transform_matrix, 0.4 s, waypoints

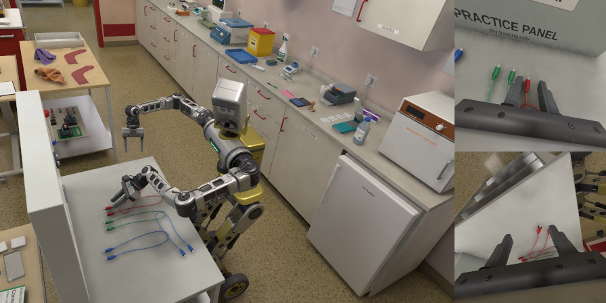R 413 -353 108, 11 39 -91, -97 25 -1, 70. L 577 -29 73, 79 1 -61, 2 -100 0, 30. Base. Camera 683 1064 1168, -42 -69 -59, -89 44 11
right matrix: -0.221 -0.969 0.111 0.413 -0.887 0.247 0.390 -0.353 -0.405 -0.012 -0.914 0.108; gripper: 0.070
left matrix: 0.613 0.016 0.790 0.577 0.008 -1.000 0.014 -0.029 0.790 -0.003 -0.613 0.073; gripper: 0.030
base: 0.000 0.000 0.000

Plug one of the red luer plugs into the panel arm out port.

right matrix: -0.233 -0.966 0.107 0.412 -0.883 0.257 0.392 -0.353 -0.407 -0.003 -0.914 0.107
left matrix: 0.614 0.024 0.789 0.598 0.013 -1.000 0.020 -0.029 0.789 -0.002 -0.615 0.014
